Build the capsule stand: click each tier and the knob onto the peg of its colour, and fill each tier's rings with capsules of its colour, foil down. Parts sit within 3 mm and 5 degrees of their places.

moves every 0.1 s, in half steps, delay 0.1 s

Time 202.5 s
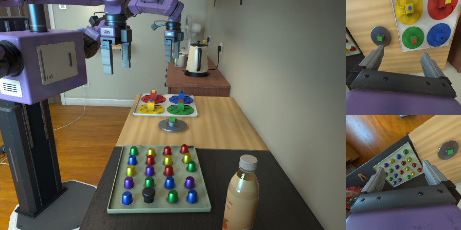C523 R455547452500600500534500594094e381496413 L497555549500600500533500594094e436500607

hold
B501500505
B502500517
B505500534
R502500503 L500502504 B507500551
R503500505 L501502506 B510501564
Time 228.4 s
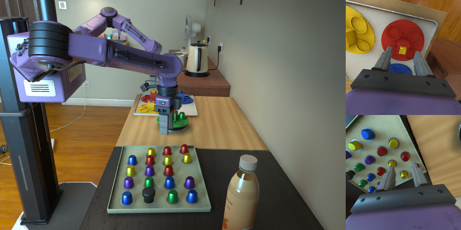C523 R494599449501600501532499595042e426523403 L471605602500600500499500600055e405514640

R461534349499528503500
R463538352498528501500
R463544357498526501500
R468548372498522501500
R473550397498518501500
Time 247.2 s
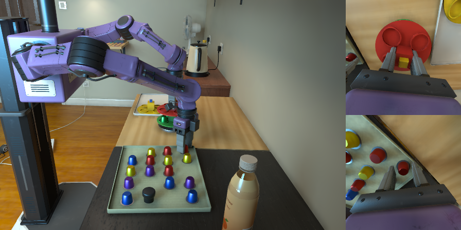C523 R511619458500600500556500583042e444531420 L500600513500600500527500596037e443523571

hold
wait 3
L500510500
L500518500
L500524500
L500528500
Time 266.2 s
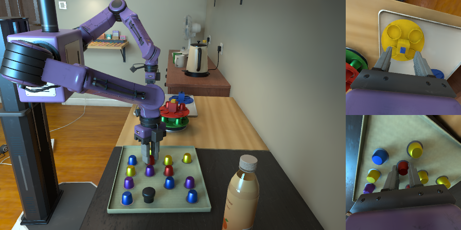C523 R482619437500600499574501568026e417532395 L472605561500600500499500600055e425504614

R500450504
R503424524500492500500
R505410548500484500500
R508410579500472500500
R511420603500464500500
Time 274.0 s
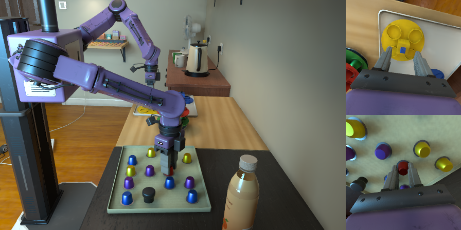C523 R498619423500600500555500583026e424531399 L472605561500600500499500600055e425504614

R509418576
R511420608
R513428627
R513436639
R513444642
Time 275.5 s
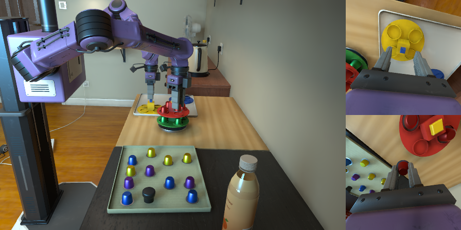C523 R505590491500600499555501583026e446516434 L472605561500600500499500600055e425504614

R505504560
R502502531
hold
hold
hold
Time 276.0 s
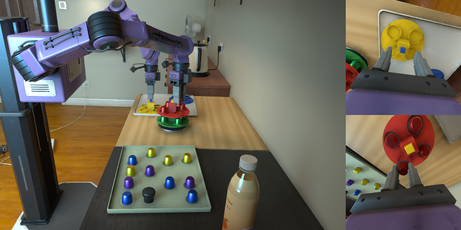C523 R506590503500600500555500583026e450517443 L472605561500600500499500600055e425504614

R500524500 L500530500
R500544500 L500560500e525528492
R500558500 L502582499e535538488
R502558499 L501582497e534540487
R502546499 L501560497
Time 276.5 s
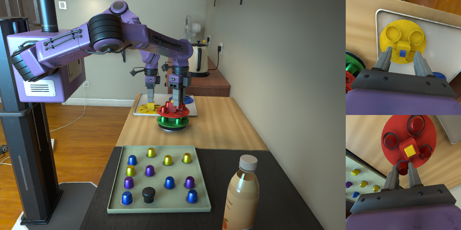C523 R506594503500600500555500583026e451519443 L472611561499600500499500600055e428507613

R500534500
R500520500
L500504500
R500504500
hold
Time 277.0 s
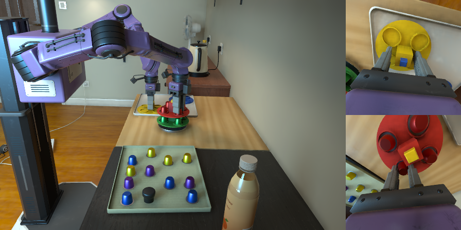C523 R506601503500600500555500583026e452522444 L472619561500600500499500600055e431511611

hold
R500502500500500500516 L500500500500500500470
hold
hold
hold
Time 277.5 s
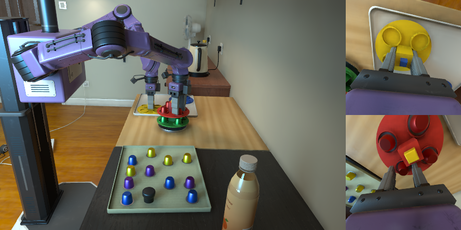C523 R506601503500600500555500583042e452522444 L472619561500600500499500600037e431511611

R500484500 L505486497
R500458500 L514460492500502500500
R489444478 L530428480500508500500
R472448442 L549400466500514500500e493478488
R453472402 L566386451500520500500e502484476
R444500375 L582378442500526500500e511490463
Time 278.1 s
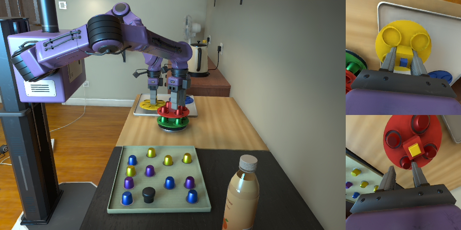C523 R504594500500600500555500583042e450519441 L476609558500600500503500600037e430508611

R438522365 L587382436500528500500e520496451
R436536361 L592384436499530498500
R435544364 L585398440499528498500
R436552366 L574414449499524498500
R435558369 L554438461500518500500
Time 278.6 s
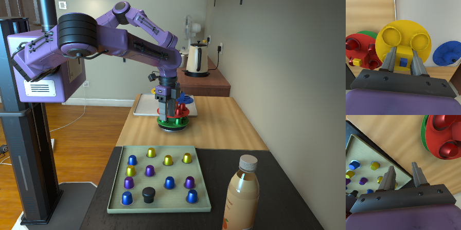C523 R493598475501600500555499583042e439518419 L493587547500600500520500598037e433507602

R437562372
R444562387 L514482489500506500500
R454558408
R469546437
R481530465
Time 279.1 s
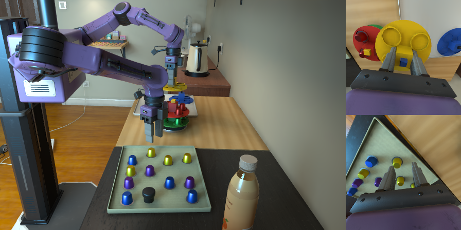C523 R483609453500600501555499583042e424525402 L498581543500600500527500596037e435508596

hold
hold
hold
hold
R499516498 L503500477
R499532498 L503500451
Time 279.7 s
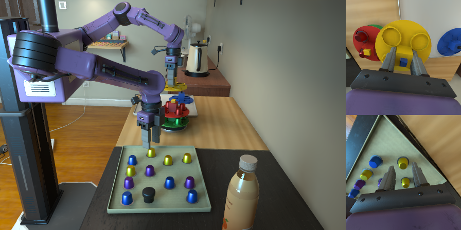C523 R482612450500600500555500583042e422527399 L498581543500600500527500596037e436508596

R499544498 L506500417e517514436
R501546497 L508500393e521522418
R499532498 L509500378e521528403
R500518500 L509502375499500498500e517534396
L508510393
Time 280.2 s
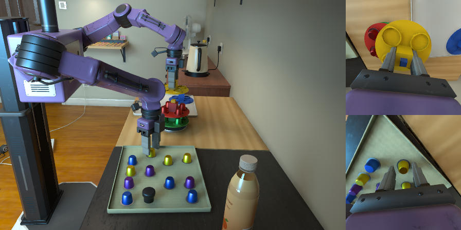C523 R481619450500600500555500583042e424529400 L499582529499600500527500596037e439511584

L503518416
R500500500 L501526448
L501528474
L501528490
L501526497
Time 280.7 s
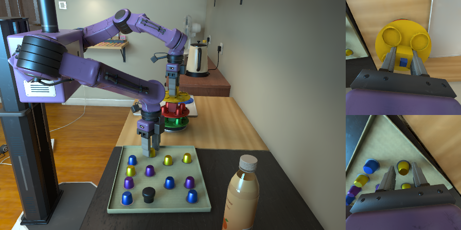C523 R481619450500600500555500583042e424529400 L500585514500600500527500596037e440516571

L500524500
L500522500
L500516500
hold
hold
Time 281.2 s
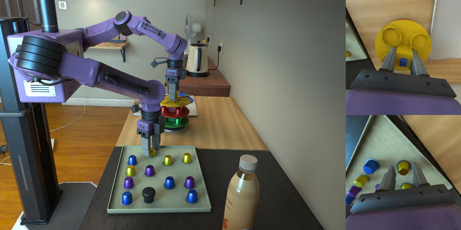C523 R482619450500600500555500583042e424529400 L500589513500600500527500596037e441518571

hold
L500508500
L500516500
L500522500
L500528500
hold
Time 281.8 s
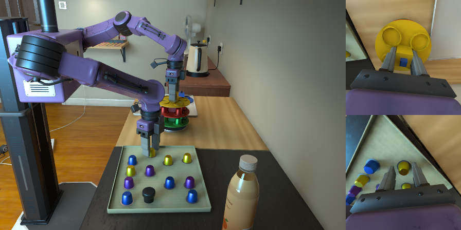C523 R481619450500600500555500583042e424529400 L500590513500600500527500596037e441518570

L500526500
L500516500
L500506500
L500502500
L500498500
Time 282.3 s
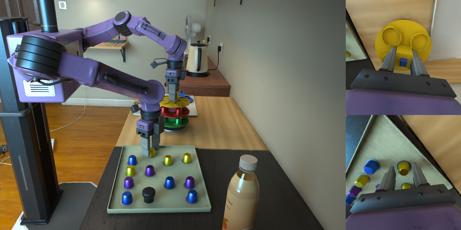C523 R481619450500600500555500583042e424529400 L500590513500600500527500596037e441518570

hold
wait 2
L500510500
L500520500
L500528500e508516502
L500534500
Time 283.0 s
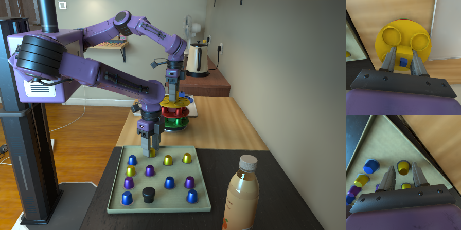C523 R481619450500600500555500583042e424529400 L500590513500600500527500596037e441518570

hold
L500532500
L500520500
L500506500
L500500500
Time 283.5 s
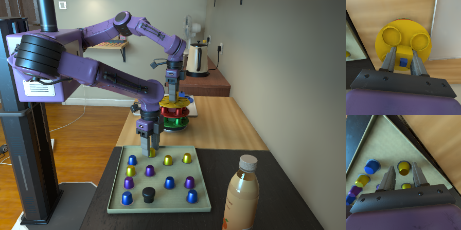C523 R481619450500600500555500583042e424529400 L500590513501600500527500596037e442519571

L500496500
hold
hold
hold
R500500500500500500482 L500496500501500502518
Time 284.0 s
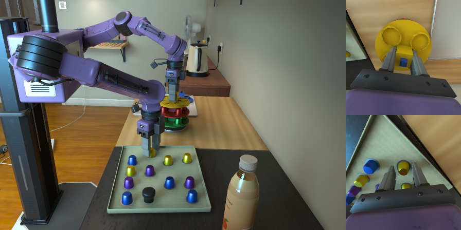C523 R482619450500600500555500583042e424529400 L500590513501600500527500596037e441518571

hold
hold
hold
R499496503 L498496501
R502476515 L498474501
R505452532 L499446503
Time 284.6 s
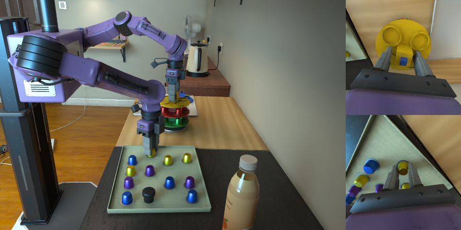C523 R482619450500600500555500583026e424529400 L500590513500600500527500596055e441518570

R511422557 L501412509
R514404582 L504394526499498498500e485460518
R517394602 L507408561500496500500e486460546
R520394614 L513440599500492500500e487464575
R520396623 L516478628500490500500e491474594
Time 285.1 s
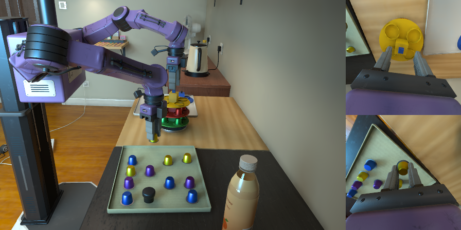C523 R483606460500600500555500583026e427523404 L501575516500600500526500597055e439512573

R521400628 L518506643500488500500
R522404629 L517524646498488501500
R521408632 L517536646500488500500
R522412634 L517544646501486502500e491512594
R522416638 L518550643501486502500
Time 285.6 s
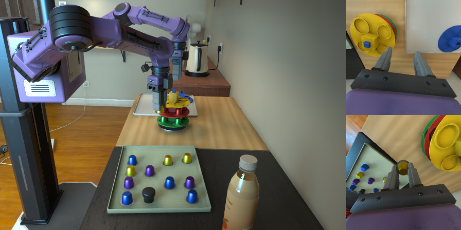C523 R488588483500600499555500583026e436513419 L504575541500600500519500598055e437509591

R524424642 L518554643501486502500
R524434644 L517558641500486500500
R525458646 L517560641500486500500
R523484640 L516562640500488500500e488536570
R517518611 L517564637500488500500e490540564
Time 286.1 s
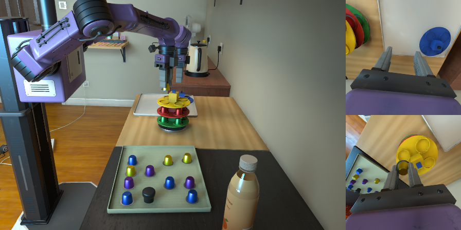C523 R492574509500600499555501583026e444507441 L507585568500600500510500599055e435512606

R512542574 L519566636500488500500e491546559
R507542538 L516568632502488499500e493544551
L516568623502488499500e495546543
L512562602502490499500
L508554579
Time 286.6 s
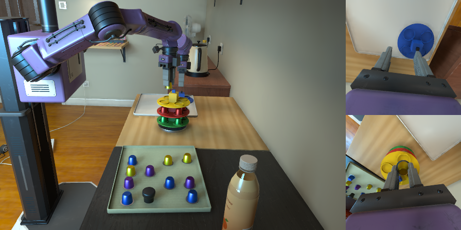C523 R494578524500600500555501583026e448511455 L511597593500600500502500600055e433520617

L505538551500496500500
hold
hold
hold
hold
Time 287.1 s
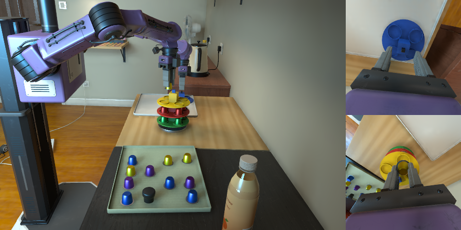C523 R494579524500600500555500583026e448511455 L512604603500600500499500600055e433525620

hold
R500522500
R500544500
R500558500
R500556500
R500546500
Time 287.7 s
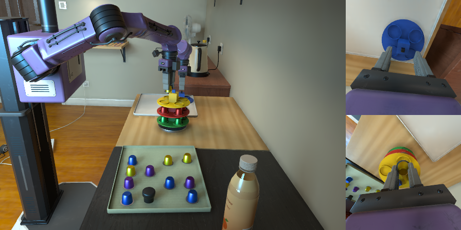C523 R494583524500600500555500583026e449513455 L512604603500600500499500600055e433525620

R500534500
R499522498
hold
hold
R500502500
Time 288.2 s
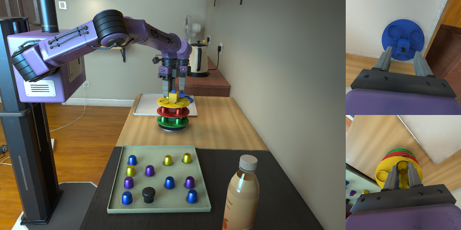C523 R494590524500600500555500583026e451516454 L512604603500600500499500600055e433525620

hold
hold
R500502500500500500516
hold
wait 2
R500494500
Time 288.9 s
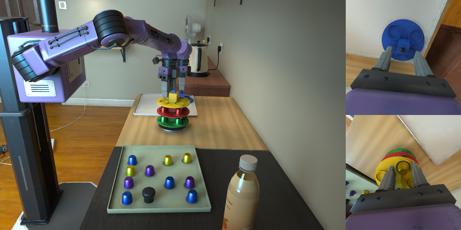C523 R495590524500600500555500583042e451516454 L512604603500600500499500600055e433525620

R500470500
R500442496
R504410479500498500500
R510394454500496500500
R518410417500492500500
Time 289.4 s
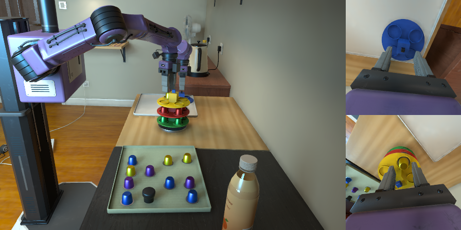C523 R495582523500600500555500583042e450513454 L512604603500600500499500600055e433525620

R526444384500488500500
R531486360500486500500
R534518351500484500500
R533542349498482501500
R532556355498482501500
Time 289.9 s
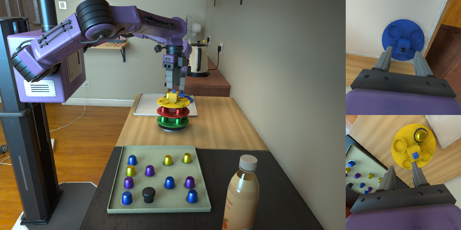C523 R500574501501600500548499588042e445509440 L512604603500600500499500600055e433525620

R531568358498482501500
R531574360500482500500
R531580360500482500500
R530584363500482500500
R529588366498482501500
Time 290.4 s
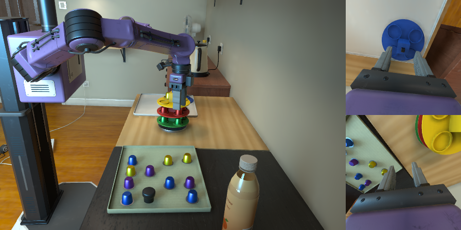C523 R506587474500600501537499593042e441516424 L512604603500600500499500600055e433525620

R528590369498482501500
R529592373498482501500
R526592380499484498500
R521586399499486498500
R515572424499490498500
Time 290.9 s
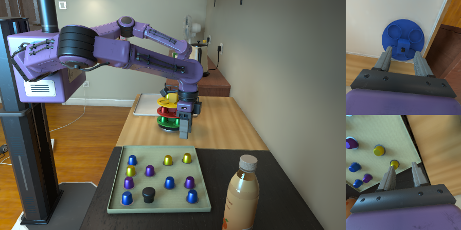C523 R512604451500600500527500596042e439525416 L512604603500600500499500600055e433525620

R511548452
hold
hold
R501502497
hold
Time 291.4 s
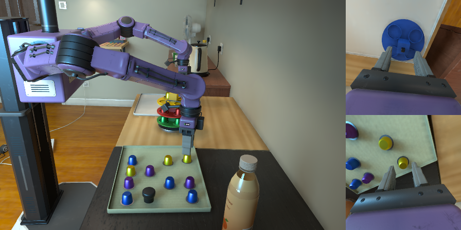C523 R513612443500600500523500597042e439530414 L512604603500600500499500600055e433525620

hold
R500516500
R500532500
R500544500
R500544500
R500532500
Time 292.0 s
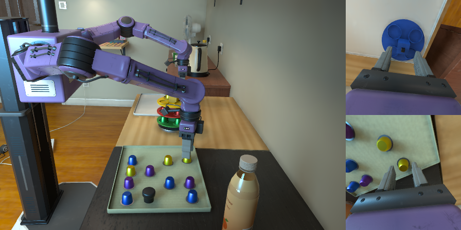C523 R513616442500600500523500597042e440531414 L512604603500600500499500600055e433525620

hold
hold
hold
hold
R500500500500500500482
hold
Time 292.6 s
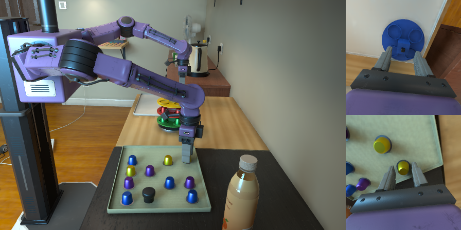C523 R513619442500600500523500597042e441533414 L512604603500600500499500600055e433525620

hold
hold
R499488505
R499466517
R498440539500498500500
R496418568500496500500
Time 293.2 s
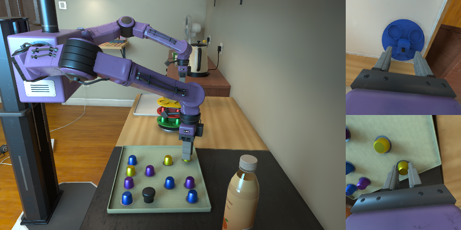C523 R513617443500600500523500597026e440532414 L512604603500600500499500600055e433525620

R497410593500492500500
R496408610500488500500
R496412621500486500500
R495416627500484500500
R493422632501484502500
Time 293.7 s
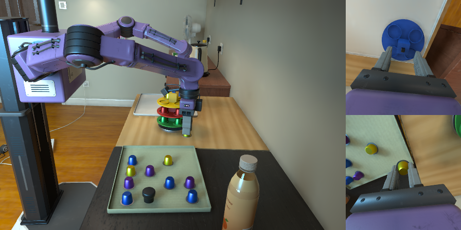C523 R513601461501600500517500598026e442525420 L512604603500600500499500600055e433525620

R494424634501482502500
R493428637501482502500
R495432639500482500500
R494436641500482500500
R494440641500482500500
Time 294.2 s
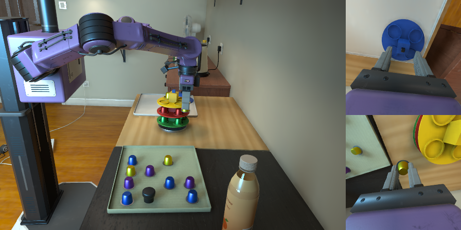C523 R512587486500600500506500600026e447518433 L512604603500600500499500600055e433525620

R494446641500482500500
R494454641502482499500
R496468629502484499500
R494488606502488499500
R496502575500492500500
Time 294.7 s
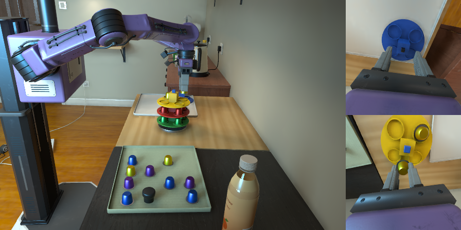C523 R511578512500600500495500600026e450515452 L512604603500600500499500600055e433525620

L500500500
hold
R499502505502498499500
hold
R500500500
